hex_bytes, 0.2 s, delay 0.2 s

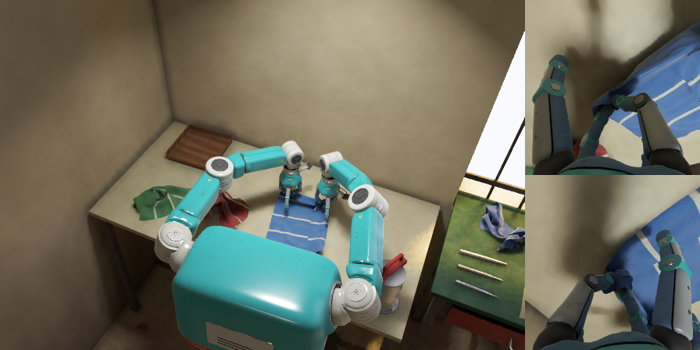R 245 1406 1250, 1 100 0, -100 1 8, 0, tips 0 -1 122, 75 0 122, 0 11 121, -75 0 122. L 106 1407 1299, 0 100 0, 98 0 -20, 0, tips 0 7 121, 76 0 122, 0 -4 119, -75 0 122. Base. Camera 1460, 0 71 71, 100 0 0

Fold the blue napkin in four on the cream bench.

86B7E07047FE7FD815FFF8008008008008008008008008008008008007A48357048097FF818FFF800800800800800800800800800800800800800800800
